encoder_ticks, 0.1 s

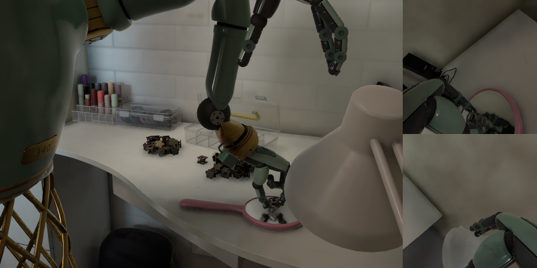R joints 142 -11 63 77 113 65 -100, 409 82 1060, 0 0 -100, 100 0 0, 81, tips 13 -10 103, 18 89 104, 3 90 105. L joints 112 18 -4 121 13 53 0, 377 293 779, 8 4 -100, -86 -51 -9, 7, tips 13 -25 104, 13 -53 105, 6 -37 55. Torso joints 663. Camera 466 -376 1121, -31 90 -31, 94 33 1
3665,1923,2764,2928,3333,2792,907,81,13,-10,103,18,89,104,3,90,105,3318,2248,1997,3422,2191,2648,2050,7,13,-25,104,13,-53,105,6,-37,55,663

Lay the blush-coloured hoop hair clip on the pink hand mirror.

3665,1923,2764,2927,3333,2792,907,81,13,-10,103,18,89,104,3,90,105,3318,2248,1997,3422,2191,2648,2049,11,13,-22,104,13,-56,105,6,-37,55,663
